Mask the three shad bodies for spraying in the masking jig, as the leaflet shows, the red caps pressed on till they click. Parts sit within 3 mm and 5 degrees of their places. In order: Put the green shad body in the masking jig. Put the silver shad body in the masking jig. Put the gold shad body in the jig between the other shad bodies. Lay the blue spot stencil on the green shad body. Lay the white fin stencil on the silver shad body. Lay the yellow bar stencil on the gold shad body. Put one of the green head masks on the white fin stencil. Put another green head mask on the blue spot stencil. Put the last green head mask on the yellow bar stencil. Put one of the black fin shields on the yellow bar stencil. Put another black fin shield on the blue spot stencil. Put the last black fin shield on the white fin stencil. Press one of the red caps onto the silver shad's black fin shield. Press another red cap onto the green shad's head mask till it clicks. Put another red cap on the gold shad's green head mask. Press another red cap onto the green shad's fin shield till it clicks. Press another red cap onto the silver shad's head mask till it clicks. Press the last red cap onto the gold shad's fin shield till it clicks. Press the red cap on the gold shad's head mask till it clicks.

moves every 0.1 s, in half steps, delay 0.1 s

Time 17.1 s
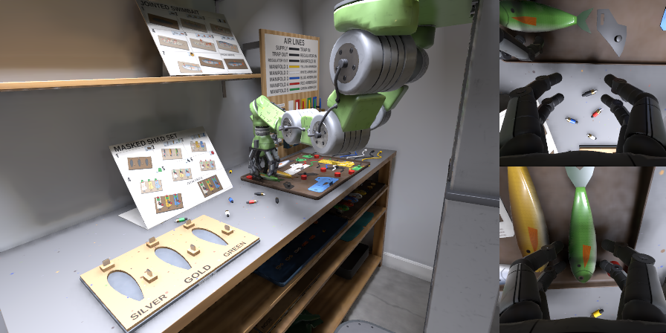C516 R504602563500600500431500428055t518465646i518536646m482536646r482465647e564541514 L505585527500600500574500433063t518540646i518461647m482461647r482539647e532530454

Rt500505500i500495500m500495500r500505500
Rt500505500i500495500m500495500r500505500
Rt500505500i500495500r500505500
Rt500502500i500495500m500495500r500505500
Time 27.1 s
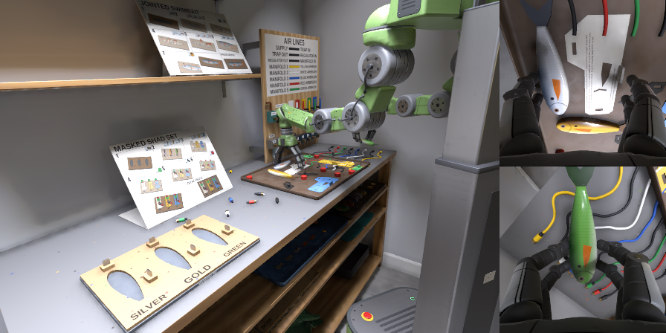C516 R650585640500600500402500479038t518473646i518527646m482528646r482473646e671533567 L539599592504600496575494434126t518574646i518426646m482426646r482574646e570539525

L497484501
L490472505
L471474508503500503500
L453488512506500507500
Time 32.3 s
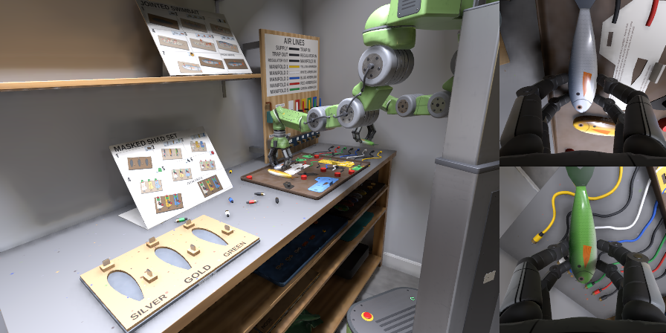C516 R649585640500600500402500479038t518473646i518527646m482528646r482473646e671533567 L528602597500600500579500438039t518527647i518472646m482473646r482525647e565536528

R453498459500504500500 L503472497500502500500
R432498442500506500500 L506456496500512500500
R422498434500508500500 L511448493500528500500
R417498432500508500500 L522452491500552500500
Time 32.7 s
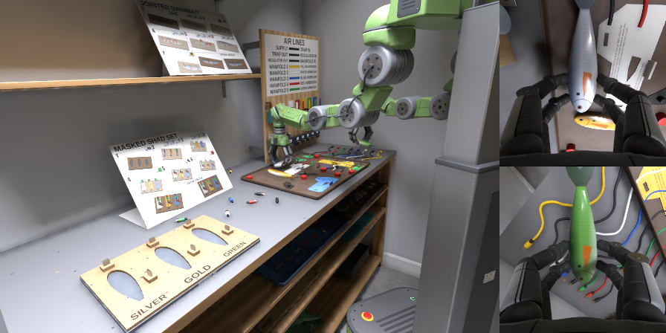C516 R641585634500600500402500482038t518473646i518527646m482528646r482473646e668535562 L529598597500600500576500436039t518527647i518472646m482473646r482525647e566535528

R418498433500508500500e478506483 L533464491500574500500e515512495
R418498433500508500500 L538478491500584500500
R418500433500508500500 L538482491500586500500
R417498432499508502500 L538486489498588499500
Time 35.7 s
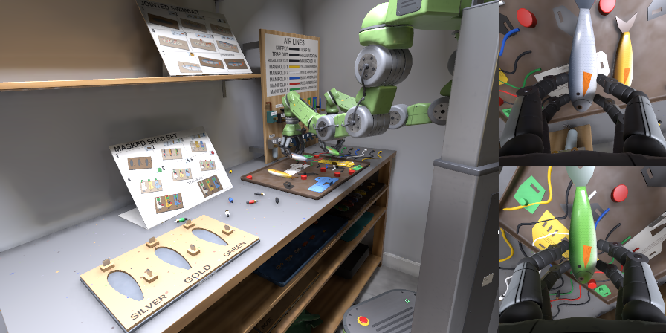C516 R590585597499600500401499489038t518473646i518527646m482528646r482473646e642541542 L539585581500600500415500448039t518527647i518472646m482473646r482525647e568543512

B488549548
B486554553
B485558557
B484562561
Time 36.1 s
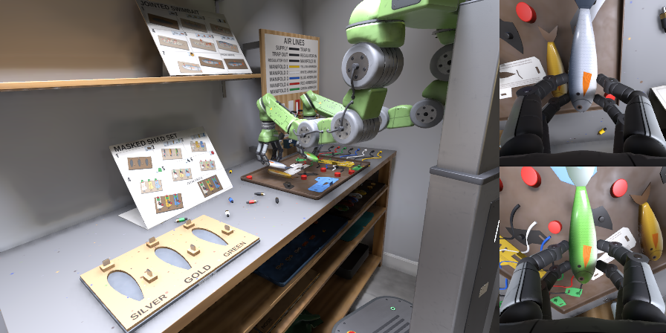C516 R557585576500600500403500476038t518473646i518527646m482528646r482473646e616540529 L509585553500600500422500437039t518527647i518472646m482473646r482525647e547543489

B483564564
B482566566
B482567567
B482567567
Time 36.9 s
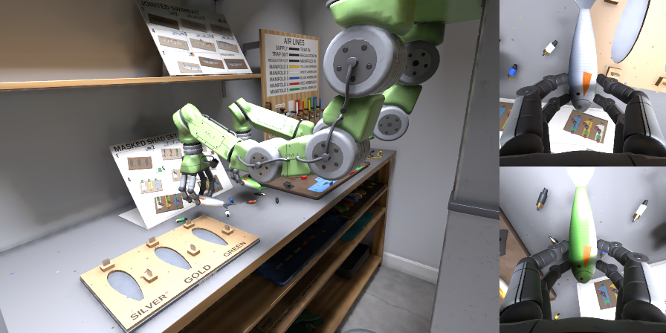C516 R484585497500600500418500442038t518473646i518527646m482528646r482473646e556540475 L447585458501600501450501413039t518527647i518472646m482473646r482525647e506543413

B486553553
B488548547
B490541541
B491535535
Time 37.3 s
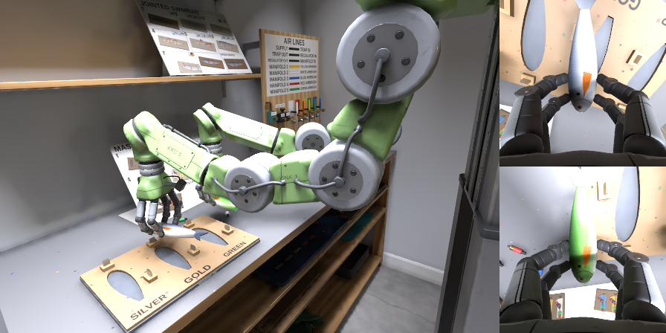C516 R463585457500600500428500431038t518473646i518527646m482528646r482473646e538540447 L433585413500600501464501407039t518527647i518472646m482473646r482525647e498543378

B493528528
L504498503498500501500 B495520520
L503498503 B498512512
hold
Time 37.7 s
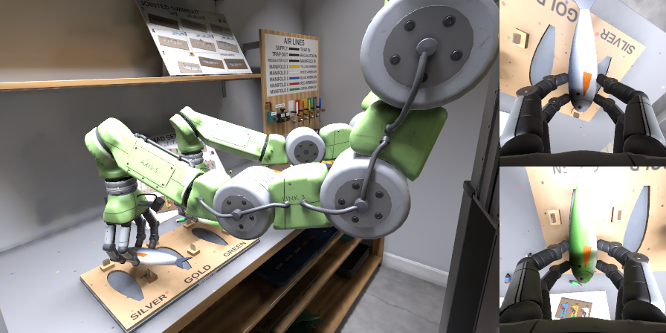C516 R455585434500600500434500425038t518473646i518527646m482528646r482473646e530540430 L428585388500600501472501404039t518527647i518472646m482473646r482525647e497543358

hold
hold
hold
hold
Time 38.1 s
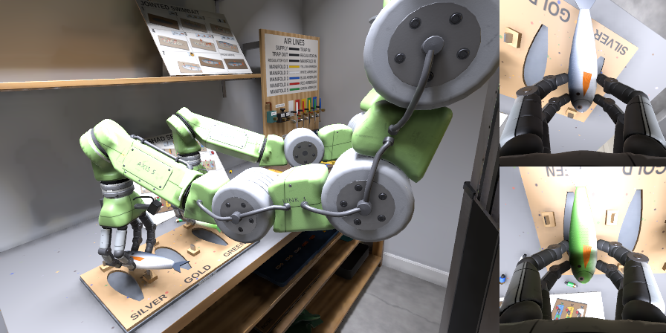C516 R454585433500600500435500424038t518473646i518527646m482528646r482473646e529540429 L428585386500600500473500404039t518527647i518472646m482473646r482525647e496543356

hold
hold
hold
hold
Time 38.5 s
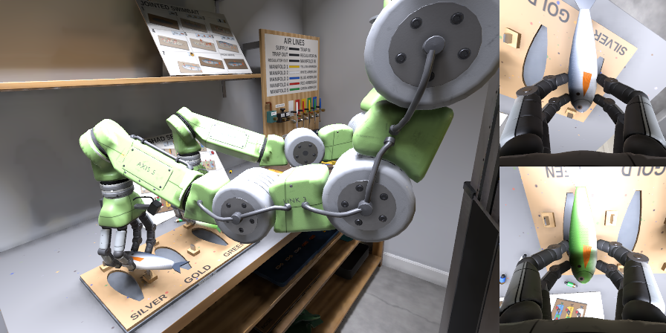C516 R454585432500600500435500424038t518473646i518527646m482528646r482473646e529540429 L428585386500600500473500404039t518527647i518472646m482473646r482525647e496543356

R517506515 L480498509500524500500
R530516524 L456500514500546500500
R526526520 L444506517500556500500
R515530509 L451516517501552502500
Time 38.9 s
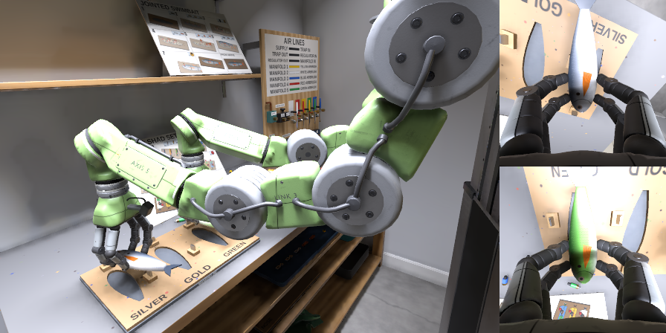C516 R456587435500600500435500424038t518473646i518527646m482528646r482473646e532542430 L423585387501600500459500409039t518527647i518472646m482473646r482525647e492542358

R505520502 L466524512501536502500
L485526506501520502500
L498516501
hold
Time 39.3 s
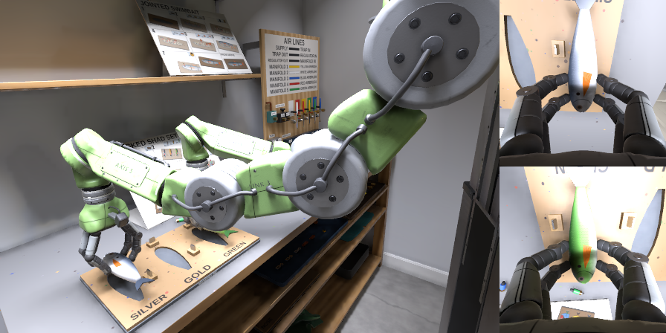C516 R458591436500600500435500424038t518473646i518527646m482528646r482473646e533545430 L415590390501600500436501423039t518527647i518472646m482473646r482525647e485540360

hold
R503498501
L503500501
R503504501 L503504501
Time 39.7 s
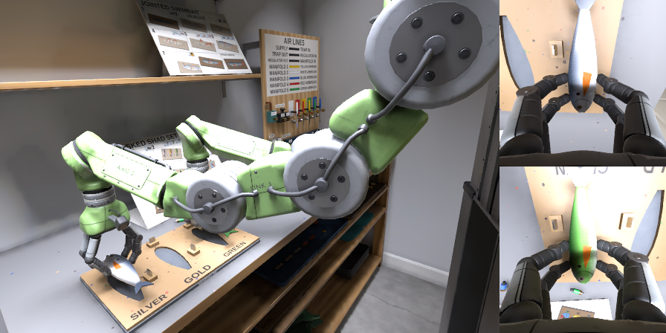C516 R458591436500600500435500424038t518473646i518527646m482528646r482473646e533545430 L415591390500600500435501424039t518527647i518472646m482473646r482525647e486541360

R502510499 L504510500499500503500
R502518499 L504516500
R502522499 L504522498
R504520498 L502520499
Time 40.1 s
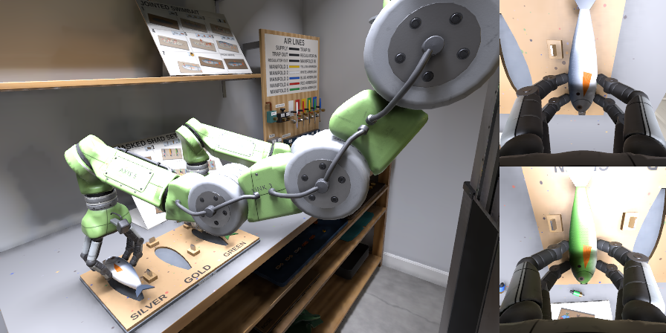C516 R458593436500600500435500424038t518473646i518527646m482528646r482473646e534546430 L415593390499600500435500424039t518527647i518472646m482473646r482525647e486542360

R504516500 L502516499
R503512501 L503510501
R503510501 L504508500
R502508499 L504508500
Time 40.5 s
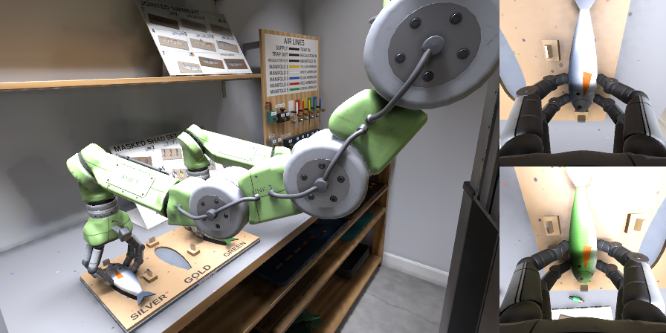C516 R458597436500600500435500424038t518473646i518527646m482528646r482473646e534548430 L415597390499600500435500424039t518527647i518472646m482473646r482525647e487544360

R502506499 L502508499
R502506499 L502506499
R503506501 L502506499
R503504501
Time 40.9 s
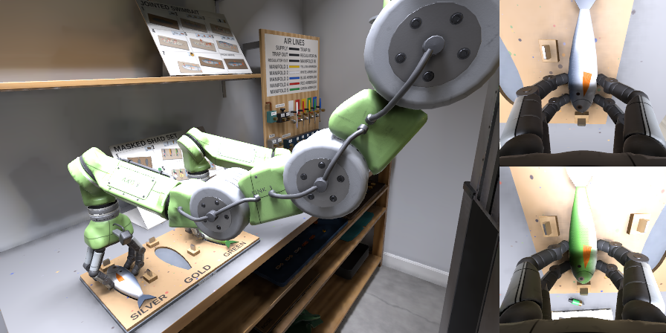C516 R458599436500600500435500424038t518473646i518527646m482528646r482473646e534549430 L415599390499600500435499424039t518527647i518472646m482473646r482525647e487544360

hold
R502500499
hold
Rt500509497i500488497m500488497r500512497 Lt500491498i500512497m500513496r500487496
Rt500503499i500496499m500496499r500504499 Lt500497499i500504499m500505499r500496499
Rt500499500i500501500m500501500r500499500 Lt500501500i500499500m500499500r500501500
Rt500499500i500501500m500501500r500499500 Lt500501500i500499500m500499500r500501500
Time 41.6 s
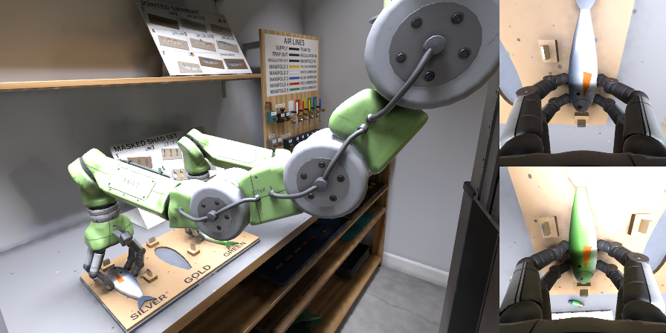C516 R458600436500600500435500424039t518473646i518528646m482529646r482473646e534549430 L415600390499600500435500424040t518528647i518472646m482473646r482526647e487544360

Rt500498500i500502500m500502500r500498500 Lt500501500i500498500m500498500r500502500
Rt500498500i500502500m500502500r500497500 Lt500502500i500497500m500498500r500502500
Rt500496500i500504500m500504500r500496500 Lt500504500i500495500m500495500r500506500
Ri500504500m500504500r500495500 Li500494500m500494500r500507500
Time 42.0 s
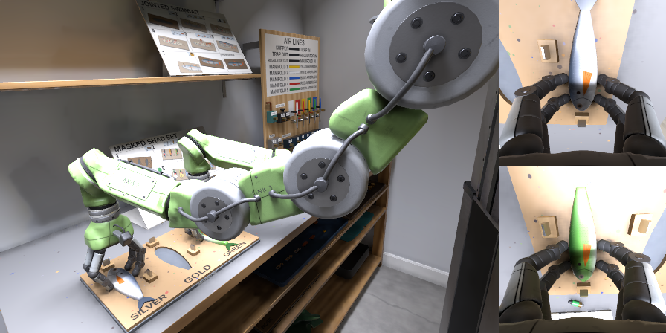C516 R458600436500600500435500424043t518471646i518530646m482530646r482471646e534549430 L415600390499600500435500424044t518530647i518470646m482471646r482528646e487544360

Ri500504500m500504500r500495500 Li500494501m500494501r500507500
Ri500503500 Li500495501m500495501r500506500
R503498501m500502500 Lr500503500
R503486501i500502500 L504488500m500497500r500499500
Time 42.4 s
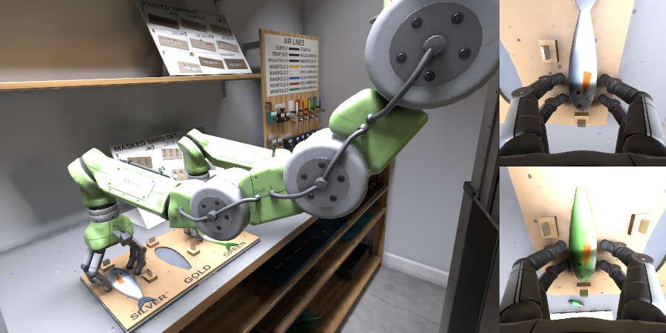C516 R458600436500600500435500424050t518468646i518534646m482534646r482467646e534549430 L415600390499600500435500424051t518533647i518465647m482466647r482535646e487544360

R502470499i500499500m500499500r500500501 L504472500500498500500i500497500
R505446496500502500500r500501500 L502446499500496500500i500501500m500501500
R512432488500508500500t500499500 L505430496500490500500i500503500m500503500
R534440462500528500500r500501500 L515438483500460500500i500504500
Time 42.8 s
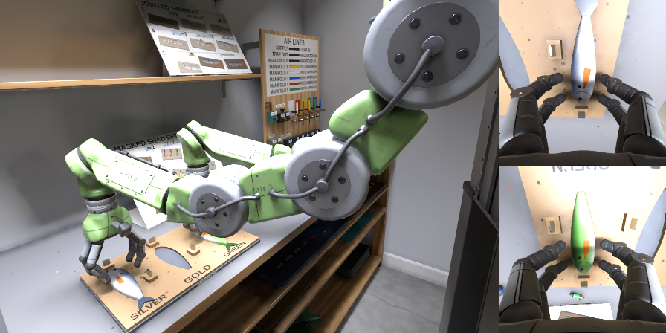C516 R458592435500600500434500425050t518468646i518534646m482534646r482466646e534547430 L415593390499600500437500423053t518533647i518463647m482464647r482534647e487543360

R557460435500550500500 L525460472499428498500
R571480416499564498500 L528478464501412497500
R572490413499566498500 L525490468502414499500
R563498423499558498500 L517498478500444500500
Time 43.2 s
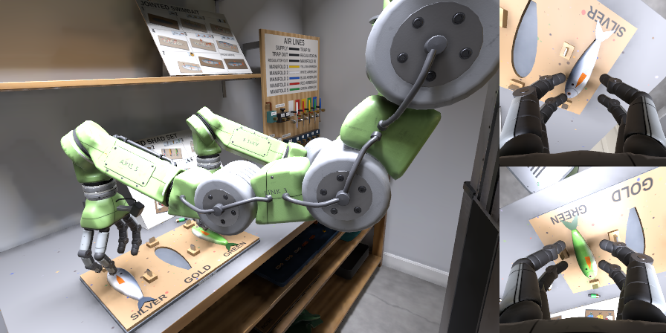C516 R469585422499600500412499453050t518467646i518533646m482533646r482467647e542547425 L420585384499600501481500402050t518533647i518466647m482467647r482534647e490540357

R550500440499546498500 L508500492499478498500e499504498
R529500466499526498500
R511502489499510498500
hold
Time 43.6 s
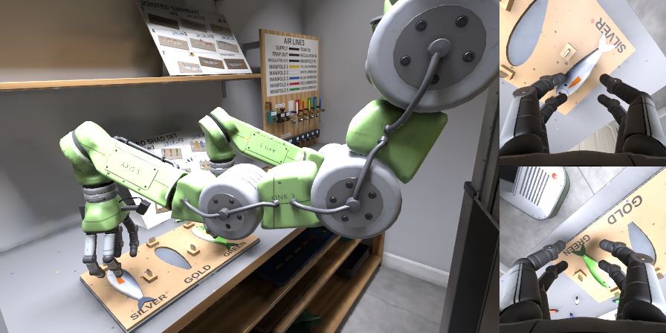C516 R478585412499600500402499478050t518467646i518533646m482533646r482467647e549551421 L421585382500600500498500400050t518533647i518466647m482467647r482534647e491541356

hold
R504498500
B501497495
B502493485
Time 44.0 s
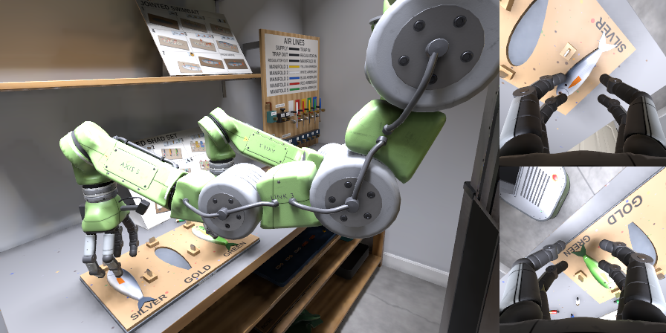C516 R478585412500600500402500478050t518467646i518533646m482533646r482467647e549550421 L421585382500600500498500400050t518533647i518467647m482467647r482534647e491541356

B504487474
B506482464
B507477454
B508472444
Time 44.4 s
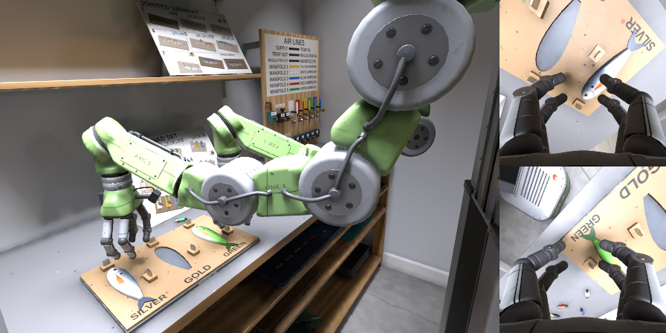C516 R482585426500600500401500486050t518467646i518533646m482533646r482467647e553550429 L423585401500600501490501401050t518533647i518467647m482467647r482534647e491541367

B509468436
L504496500 B510465430
B510462424
B510460420
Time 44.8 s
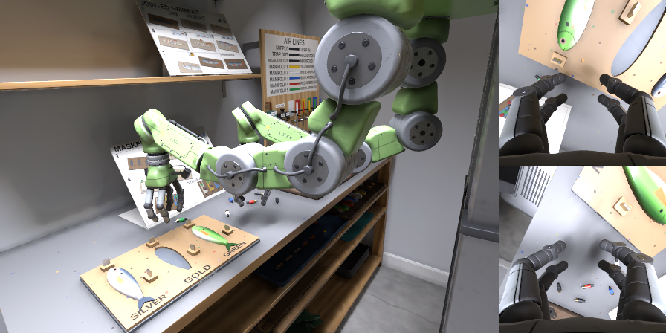C516 R496585458500600500400500505050t518467646i518533646m482533646r482467647e566550446 L433585445500600500471500404050t518533647i518467647m482467647r482534647e493541396

B511458417
B511458416
B511458417
B510459419
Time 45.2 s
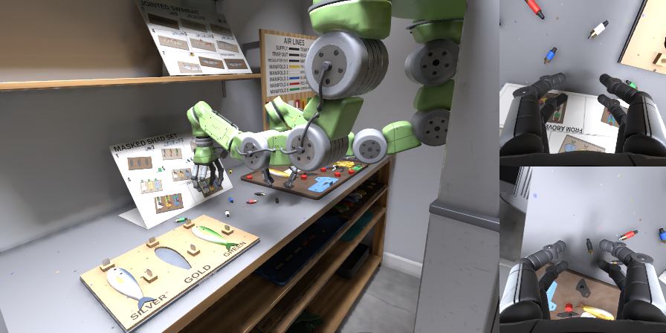C516 R522585494500600500404500529050t518467646i518533646m482533646r482467647e586550465 L458585496500600500449500414050t518533647i518467647m482467647r482534647e504541434

B510461422
B510464427
B509467433
R499498497 B508470441
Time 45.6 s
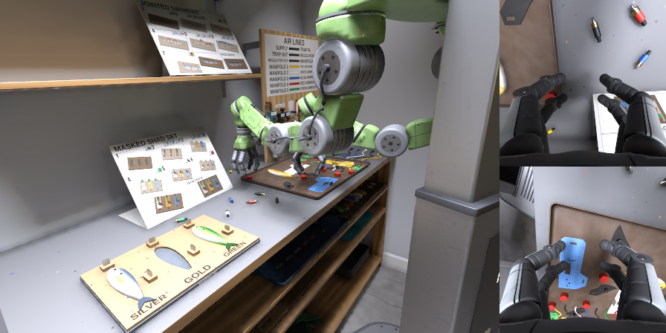C516 R553585520500600500413500549050t518467646i518533646m482533646r482467647e610550478 L491585536500600500432500427050t518533647i518467647m482467647r482534647e523541466

B507475449
B506480459
B505485469
B504490480
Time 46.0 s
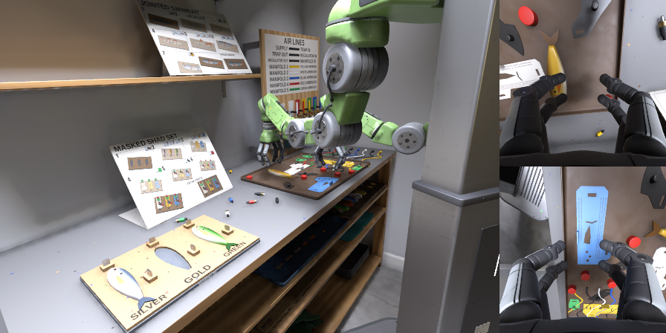C516 R576585533499600500420500561050t518467646i518533646m482533646r482467647e627550484 L517585558500600500422500437050t518533647i518467647m482467647r482534647e540541485

hold
hold
hold
hold
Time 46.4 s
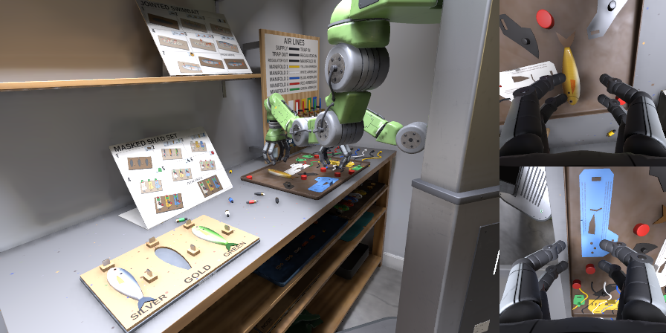C516 R579585535500600500422500562050t518467646i518533646m482533646r482467647e631550485 L521585561500600500421500439050t518533647i518467647m482467647r482534647e544541489

hold
hold
R500522494t500502500i500498500m500498500r500502500 L508514529500496500500t500502500i500499500m500498500r500501500
R496544486t500508500i500493500m500493500r500508500e504528493 L509532557500492500500t500507500i500494500m500494500r500506500e497490524
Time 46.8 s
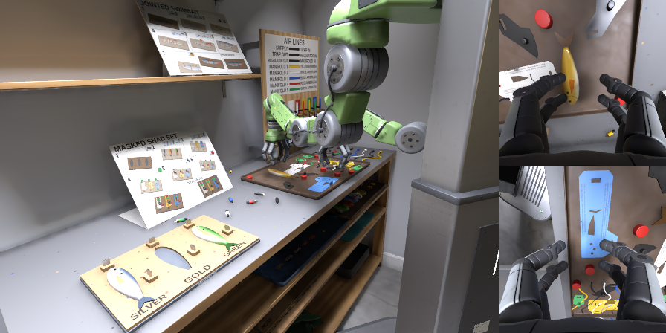C516 R579585535500600500422500562050t518467646i518533646m482533646r482467647e631550485 L520585561500600500421500439050t518533647i518467647m482467647r482534647e544541489

R496556486t500512500i500489500m500489500r500512500 L508550559
R498550493t500512500i500489500m500489500r500512500e507522491 L505556541500496500500e499492525
R499530496t500501500i500498500m500498500r500503500 L504536522
Rt500505498i500492498m500492498r500508497
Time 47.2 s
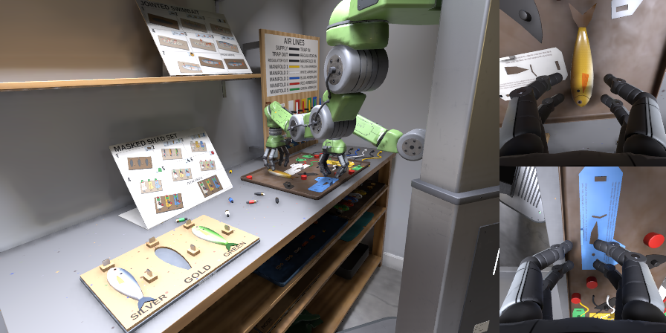C516 R578596533500600500422500562028t518479646i518523646m482523646r482478647e632556483 L522596572501600499424500435062t518539647i518461647m482461647r482539647e543538498

Rt500502500i500497500m500497500r500502500
R503498497t500504499i500496499m500496499r500505499
Rt500506499i500492498m500492498r500508498
Rt500499501i500501501m500501501r500499501
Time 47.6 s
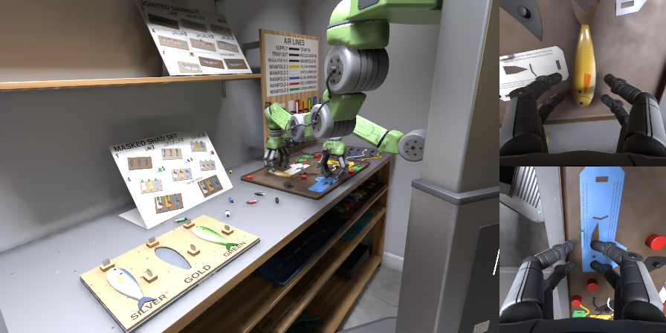C516 R578596533500600500422500562022t518481646i518519646m482520645r482482646e633556483 L522596572501600500424501435063t518539647i518461647m482461647r482539647e543538498

Rt500503499i500495499m500495499r500504499
Rt500497501i500503502m500503502r500495502
Rr500497501
hold
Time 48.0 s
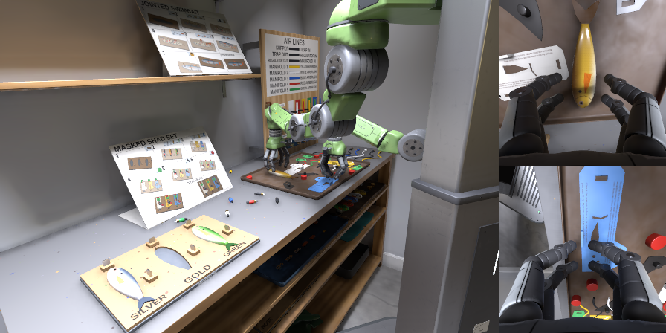C516 R578596533500600500422500562018t518483646i518517646m482517646r482484646e633557483 L522596572501600500424501435063t518539647i518461647m482461647r482539647e543538498

hold
R501498498
R499498498
hold
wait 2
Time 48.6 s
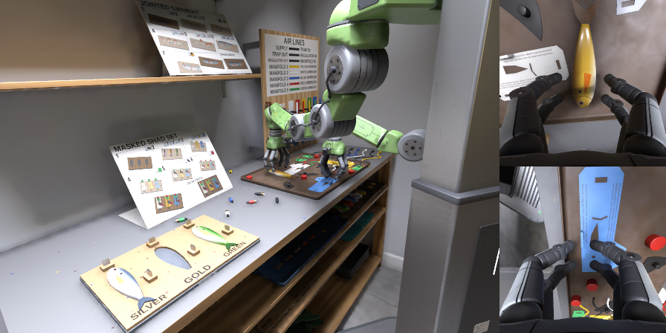C516 R577596533500600500422500562021t518481646i518519647m482519647r482481646e632556483 L522596572501600500424501435063t518539647i518461647m482461647r482539647e543538498

R503496497i500499500m500499500r500501500 L501496496499498502500t500499500i500502500m500502500r500498500
Rt500504499i500493498m500493498r500506498 L499496496t500495499i500507499m500507499r500493499
R501510498t500501500i500498500m500498500r500502500 L499510496502498501500t500498500i500502500m500502500r500498500
R501524498t500502500i500496499m500497499r500503499 L501524498t500496500i500505500m500504500r500496500
R501528498500502500500t500505498i500492497m500492497r500508497 L501530496t500500501i500499500m500499500r500501500
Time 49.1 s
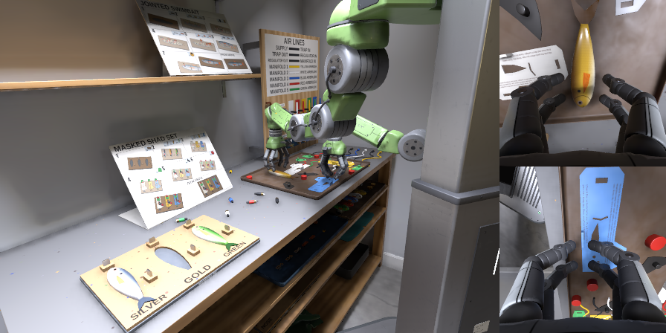C516 R578597533500600500422500562015t518483646i518515646m482515646r482484645e633557483 L522597572500600500424500435055t518536646i518465646m482465646r482535646e543539498

R502522501t500500501i500499500m500499500r500501500 L502522499
R502512501t500504499i500495499m500494499r500505499 L501512498500500500500t500501500r500501500
Rt500498501i500506502m500505502r500495502
Rt500499501r500496502
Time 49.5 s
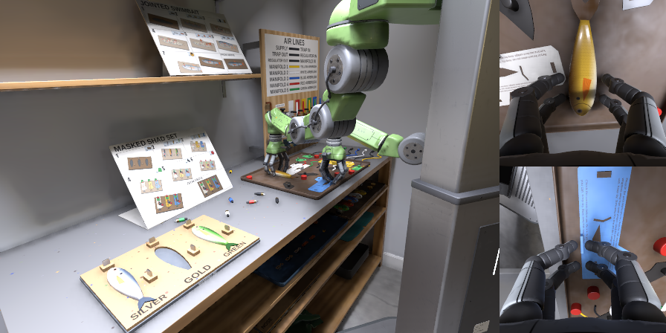C516 R577602533500600500422500563010t518485646i518512645m482512645r482488645e633559483 L521602572500600500425500434056t518536647i518464646m482465646r482536646e543540497

hold
Rt500501501i500499501m500499501r500501501 Lt500497500i500503500m500503500r500497500
R501500498t500505500i500496501m500496501r500505500 L502498499t500495500i500505500m500505500r500495500
R501502498t500506500 L502500499t500495500
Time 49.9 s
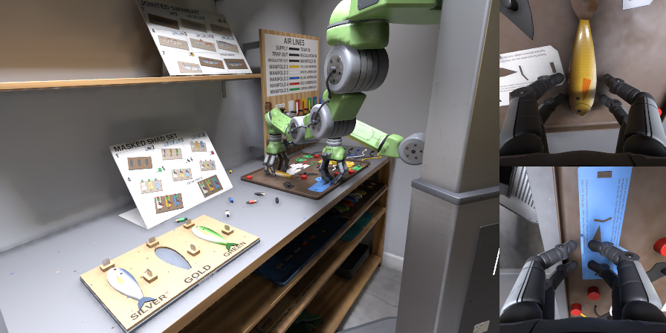C516 R578602533500600500422500563015t518484647i518516646m482515646r482484647e633559482 L521602572500600500425500434056t518536647i518464646m482465646r482536646e543540497

Rt500506500i500495500m500495500r500505500 Lt500495500i500505500m500505500r500495500
Rt500505500i500494500m500494500r500505500 Lt500494500i500505500m500505500r500495500
R502498499t500505500i500494500m500494500r500505500 Lt500494500i500505500m500505500
Rt500505500i500494500m500494500r500505500 Lt500494500i500505500m500505500r500495500
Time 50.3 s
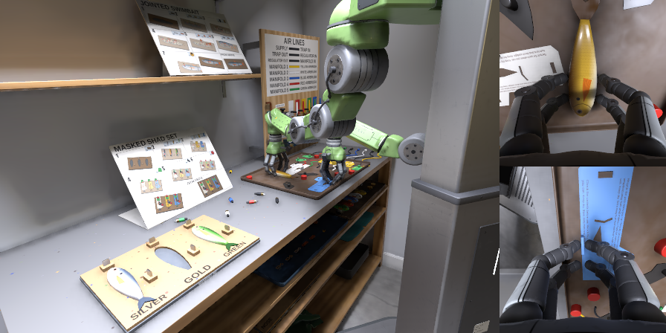C516 R577602533500600500422500563003t518491647i518510647m482510647r482490647e633560482 L521602572500600500425500434043t518529647i518470647m482470646r482530646e543540497

Rt500504498i500493497m500494497r500505498 Lt500500499i500500501m500499500r500499500
Rt500512493i500481489m500483490r500516491 Lt500491497i500512497m500512497r500488497
Rt500520488i500470481m500473482r500527483 Lt500482493i500525491m500525491r500476492
Rt500522487i500469480m500471481r500529481 Lt500475491i500534485m500535486r500468487
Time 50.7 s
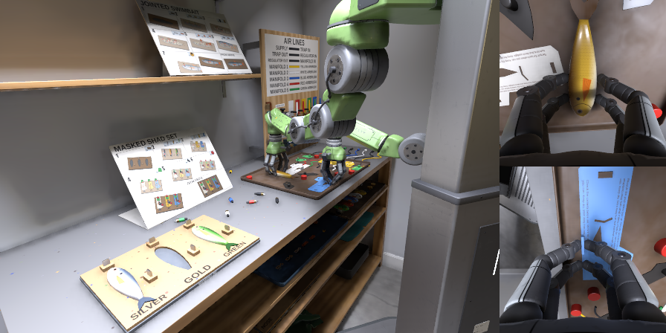C516 R578602532500600500422500563000t518493647i518508647m482505646r482494646e633560482 L521602572500600500425500434040t518527647i518471647m482471647r482528646e543540497

Li500533486
R501498498 Li500532487m500532487
hold
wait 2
R501486498 L502484499
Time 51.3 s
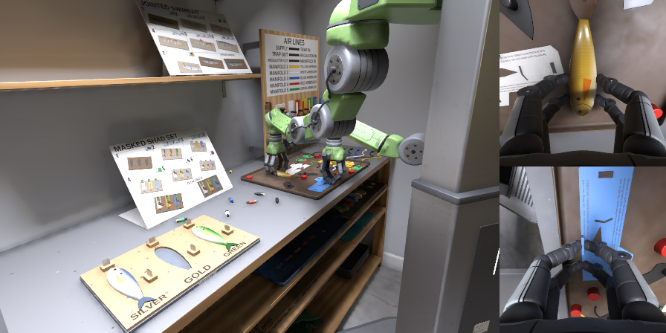C516 R577602533500600500422500563000t518494646i518507646m482504645r482495645e633560482 L521602572500600500425500434037t519526646i518473646m482473646r482526646e543541497

R500470500500496500500 L502466494500502500500e500496500
R498456501500478500500 L497444480500510500500e498502493
R495452503500456500500 L491434460500520500500
R491460504500432500500 L482440431500536500500
